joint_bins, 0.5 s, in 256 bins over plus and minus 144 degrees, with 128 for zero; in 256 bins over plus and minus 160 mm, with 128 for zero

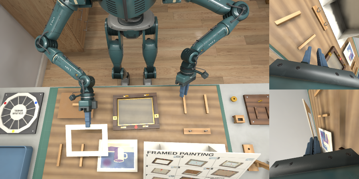R joints 50 41 -69 97 -7 -52 -12, 635 -190 142, 94 2 -35, -35 -1 -94, 2. L joints 43 69 -64 123 34 -62 -74, 468 289 104, 61 -1 -79, 55 -72 43, 20. Torso joints 426. Base. Camera 746 76 923, -35 -5 -94, -1 100 -5

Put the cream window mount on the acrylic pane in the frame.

124 119 125 137 122 111 128 0 128 128 128 128 128 128 128 46 128 128 128 128
